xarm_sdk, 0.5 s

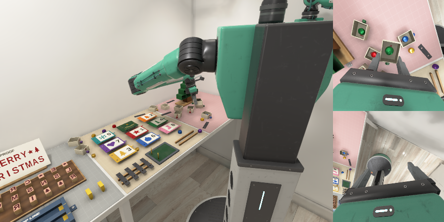R 492 -303 1244, 0 0 -100, 0 -100 0, 110. L 550 263 873, 7 -22 -97, -95 -31 0, 47. Base. Camera -631 201 1366, 88 20 -43, 20 -98 -6
right.set_servo_cartesian([492.2, -303.4, 1244.3, -180.0, 0.2, 0.0])
right.set_gripper_position(850)
left.set_servo_cartesian([549.7, 262.5, 873.0, -179.9, -13.5, -72.1])
left.set_gripper_position(362)
base.move(0.0, 0.0, 0.0)

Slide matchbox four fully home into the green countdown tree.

right.set_servo_cartesian([492.1, -303.2, 1244.4, -180.0, 0.1, 0.0])
left.set_servo_cartesian([574.1, 261.4, 877.2, -179.6, -13.7, -50.0])
left.set_gripper_position(336)
base.move(-0.2, 0.0, 0.0)
